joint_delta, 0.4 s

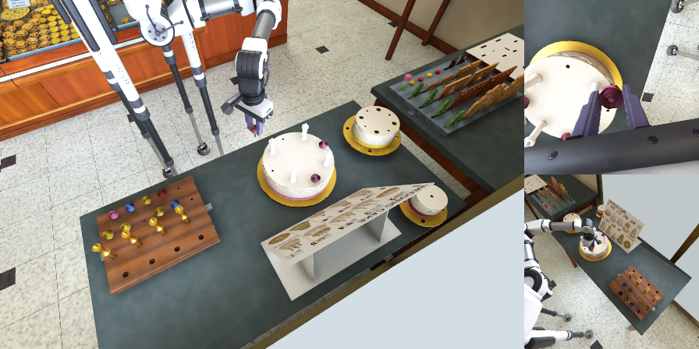R joints -64 98 88 118 82 88 27, 666 31 222, -1 0 -100, -99 -14 1, 29. Torso joints 685. Base. Camera 1110 -323 825, -42 35 -84, 68 73 -3

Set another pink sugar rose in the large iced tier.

R423476536431535489647497 B500500500
